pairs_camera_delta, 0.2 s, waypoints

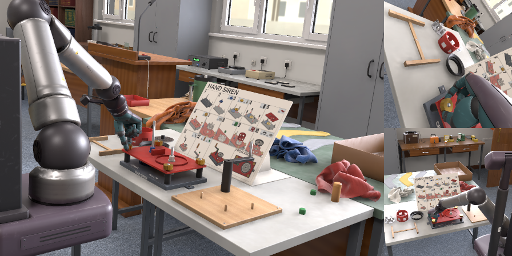R -217 58 1548, 8 98 18, 30 -19 93, 9, tips 9 31 123, 17 66 124, 7 44 64, -10 41 57, -22 41 52. Base. Camera 489, 8 -97 -23

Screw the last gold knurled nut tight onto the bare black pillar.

position x=+2 y=-2 z=+0 rotation rx=-0.8 ry=+8.6 rz=+1.5 grip=-9 thumb thumb_x=+16 thumb_y=+47 thumb_z=-28 index index_x=+10 index_y=-49 index_z=-30 middle middle_x=+0 middle_y=+0 middle_z=-1 ring ring_x=-1 ring_y=+1 ring_z=-1 little little_x=+0 little_y=+0 little_z=+0 | base forward=+0 left=+0 turn_left=+0.0
